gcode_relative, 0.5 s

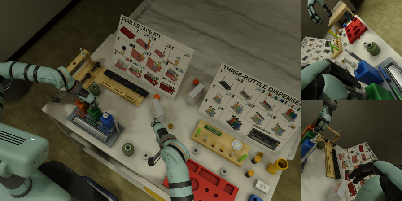R 490 -250 264, 14 16 -98, 63 75 21, 60, tips 12 3 104, 20 75 106, 5 75 105. L 469 87 179, 3 2 -100, -27 96 2, 5, tips 14 -29 105, 20 -47 106, 6 -47 106. Base. Camera 204 -406 1192, 38 25 -89, 54 -84 0

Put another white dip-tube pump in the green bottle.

T1 G91 G1 X1.0 Y-5.6 Z0.5 A-0.2 B0.5 C-4.0 S56.5
T1 M100 (thumb) -0.4 4.5 -0.2
T1 M100 (index) 0.0 -2.1 0.0
T1 M100 (middle) 0.0 -3.6 0.0
T2 G91 G1 X-0.3 Y-0.2 Z-11.1 A0.0 B0.0 C0.0 S0.0
T2 M100 (thumb) -1.1 2.0 -0.5
